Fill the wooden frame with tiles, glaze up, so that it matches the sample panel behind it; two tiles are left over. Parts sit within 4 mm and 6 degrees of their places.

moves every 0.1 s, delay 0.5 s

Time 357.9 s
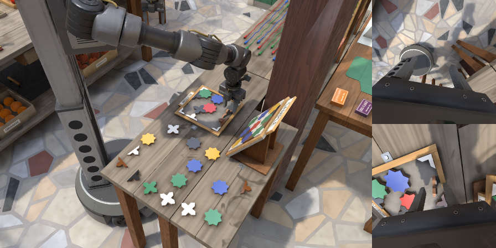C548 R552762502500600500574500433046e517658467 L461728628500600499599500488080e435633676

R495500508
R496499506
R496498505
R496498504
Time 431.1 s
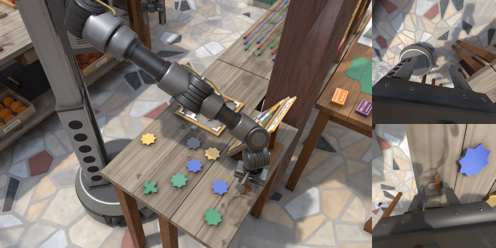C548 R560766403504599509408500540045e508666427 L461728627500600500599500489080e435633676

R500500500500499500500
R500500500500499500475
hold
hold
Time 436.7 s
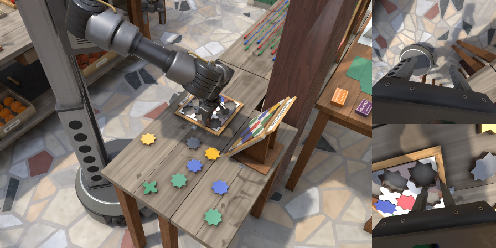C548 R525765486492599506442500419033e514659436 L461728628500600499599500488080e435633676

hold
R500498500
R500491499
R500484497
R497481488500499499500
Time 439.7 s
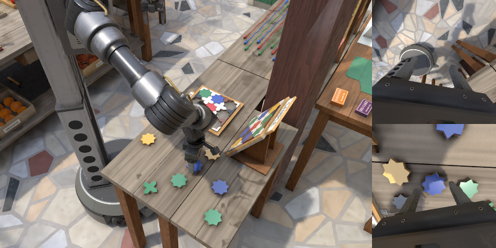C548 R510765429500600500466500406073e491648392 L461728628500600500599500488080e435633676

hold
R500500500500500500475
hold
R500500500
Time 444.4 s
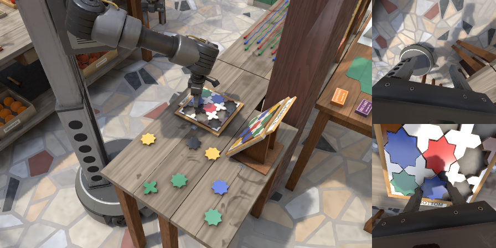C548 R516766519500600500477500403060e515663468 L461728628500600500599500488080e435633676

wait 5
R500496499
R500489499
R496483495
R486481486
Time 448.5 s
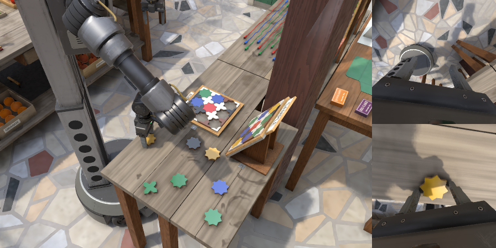C548 R461769464500600500473500404072e494675413 L461728628500600500599500488080e435633676

R500496500
R500490500
R504483504
R511478510
R521477519e529486530
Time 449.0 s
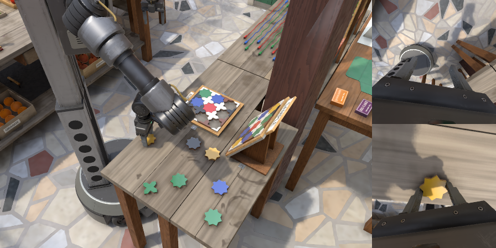C548 R461769464500600500473500404060e493675413 L461728628500600499599500488080e435633676

R531481528499499500500e532484538
R539486535499498500500e530483540
R540491537e524485536
R541495537500499500500e519486532
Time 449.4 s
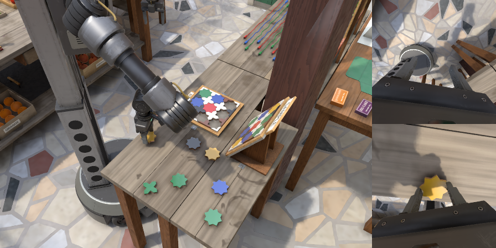C548 R462764465500600500473500404060e495673414 L461728627500600500599500488080e435633676

R541498537500499500500
R541500537
R540502537500499500500
R537505535
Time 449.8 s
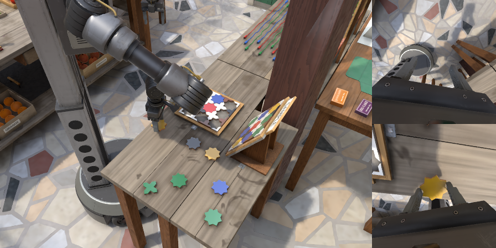C548 R475757477500600500474500403060e507667427 L461728628500600500599500488080e435633676

R534508531501498499500
R526511524
R517512515
R508510508
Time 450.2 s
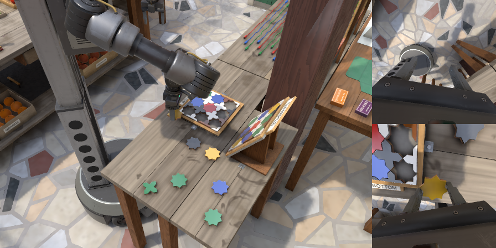C548 R492757492499600499475499403060e513663440 L461728627500600500599500488080e435633676

R504505503500500500500
hold
hold
hold
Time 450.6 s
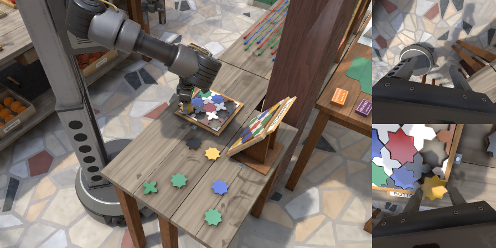C548 R504761503500600500477500403060e515662450 L461728628500600499599500488080e435633676

hold
R499502500
R499504500
R499505500
R500504500
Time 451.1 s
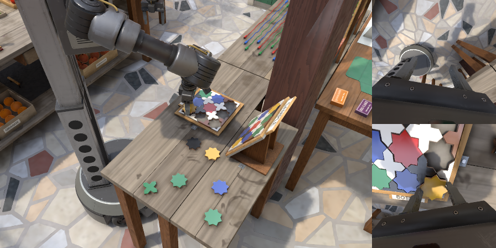C548 R506763505500600500477500403060e515664452 L461728628500600499599500488080e435633676

R500504500
R500503500
R500502500
R500501500
hold
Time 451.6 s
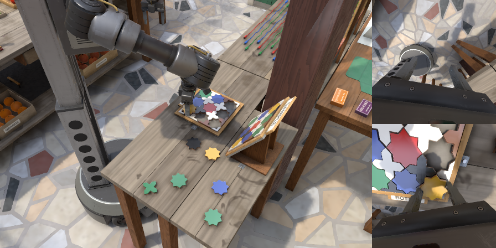C548 R506764505500600500477500403060e514665452 L461728628500600499599500488080e435633676

hold
R500500499500500500510
R500500499500500500506
hold
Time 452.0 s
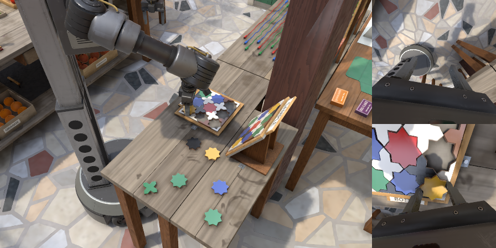C548 R506765505500600500477500403060e514665453 L461728628500600499599500488080e435633676

R499500500
R499499500
R500492500
R500485498
R499481486e506486485
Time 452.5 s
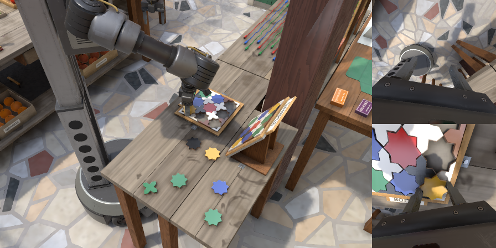C548 R506766505500600500477500403065e514665453 L461728628500600499599500488080e435633676

R497483470500501500506e504485471
R496486455
R494491445
R493494440
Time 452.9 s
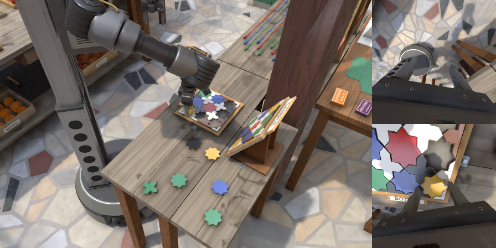C548 R506764505500600500477500403066e514665452 L461728628500600499599500488080e435633676

R493496440500501500500
R493497441
R493498440e476485444
R493500440
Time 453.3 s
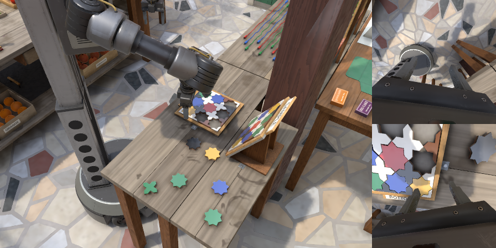C548 R504757492500600500476500403072e515659442 L461728628500600499599500488080e435633676

R494501441500501500500
R493502440
R493503441500501500500
R493505442500501500500
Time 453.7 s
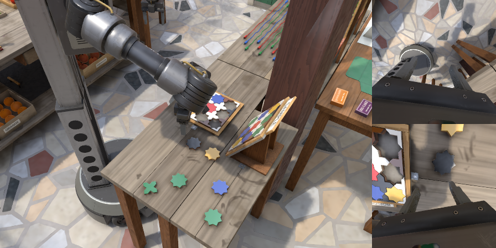C548 R502755467500600500475500403072e509655417 L461728628500600499599500488080e435633676

R493506442
R494509447500501500500
R495511454e478490482
R496512467500501500500
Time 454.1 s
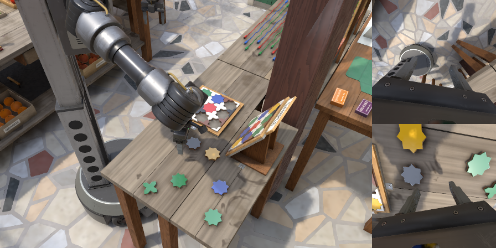C548 R499756443500600500475500403072e496649396 L461728627500600499599500488080e435633676

R499512480
R499508491
R500503497
hold
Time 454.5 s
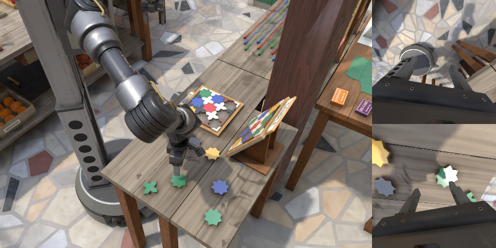C548 R496759420500600500473500404072e481644382 L461728627500600499599500488080e435633676

hold
R500507500
R500513500
R499515501
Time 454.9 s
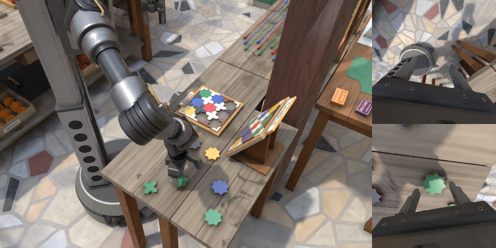C548 R495763412500600500473500404072e477643379 L461728627500600499599500489080e435633676

R500511501
R499507500
R500504500
hold
hold
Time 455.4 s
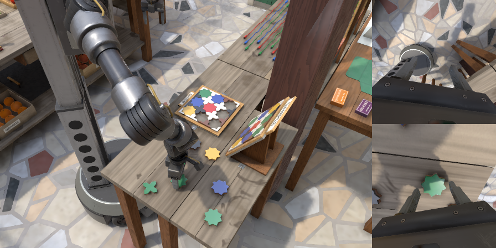C548 R495766412500600500473500404072e478645380 L461728627500600500599500488080e435633676

hold
R500500500500500500476
hold
hold
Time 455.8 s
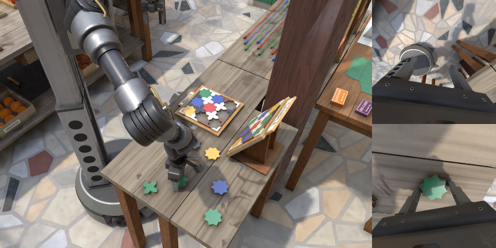C548 R495769412500600500473500404072e479647382 L461728627500600500599500488080e435633676

hold
hold
hold
R500496500
R500490500
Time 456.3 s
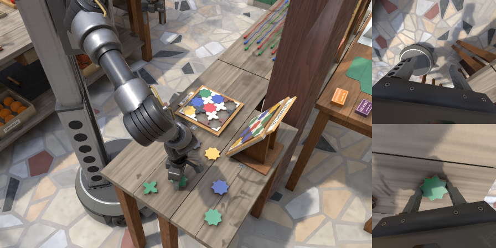C548 R495769412500600500473500404060e479647382 L461728627500600500599500488080e435633676

R503484505
R507479513
R514478525
R520482537
R524487545500499501500
R526491548e535506530
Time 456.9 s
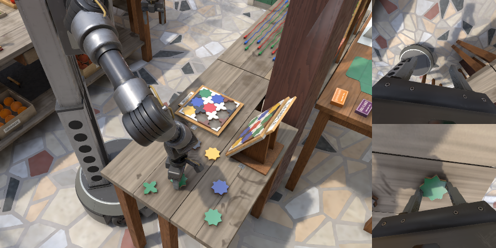C548 R495768412500600500473500404060e478646381 L461728627500600500599500488080e435633676

R526493548500499500500e536507535
R526496548e535507537
R526497548500499500500
R526498548500498500500
